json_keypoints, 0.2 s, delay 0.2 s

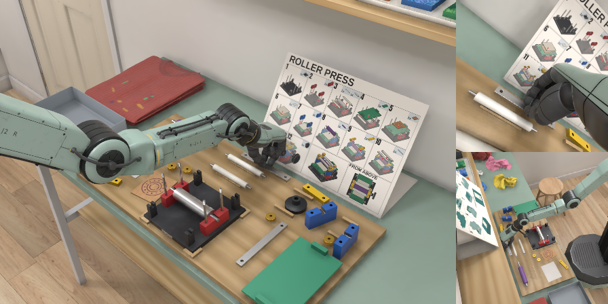R 821 136 44, 9 2 -100, 97 23 9, 0, tips 20 47 147, 30 65 149, 8 68 150, -13 50 74. Base. Camera 174 -765 965, 40 67 -62, 84 -54 -4
{"arm": {"points": [810.3, 133.8, 163.4, 810.9, 134.0, 43.0, 830.3, 138.6, 44.7], "thumb": [20.0, 47.5, 146.9], "index": [30.4, 65.1, 148.6], "middle": [8.4, 68.0, 149.7], "ring": [-13.5, 49.8, 73.6]}, "base": [0.0, 0.0, 0.000]}

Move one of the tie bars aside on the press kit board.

{"arm": {"points": [806.3, 126.8, 196.6, 806.9, 127.0, 76.1, 826.6, 129.6, 77.9], "thumb": [20.8, 57.4, 143.9], "index": [29.3, 62.3, 147.7], "middle": [7.8, 62.5, 147.1], "ring": [-13.5, 50.6, 70.9]}, "base": [0.0, 0.0, -0.001]}
